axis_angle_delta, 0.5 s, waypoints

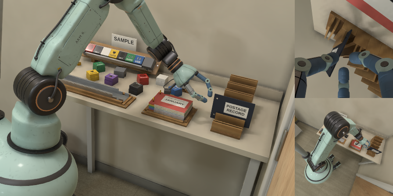R 510 -226 100, 28 -76 -59, 94 35 -1, 20, tips 0 -18 146, 16 9 147, -16 9 147. Base. Camera -449 -803 698, 64 59 -49, 70 -71 7

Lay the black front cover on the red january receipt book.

position: 1.3 -3.8 -3.0; rotation: 0.04 -0.87 -0.49 1.2; gripper: 2.0; thumb: 0.0 0.0 0.0; index: 0.0 -0.1 0.0; middle: 0.0 0.0 0.0
base: 0.0 0.0 0.0
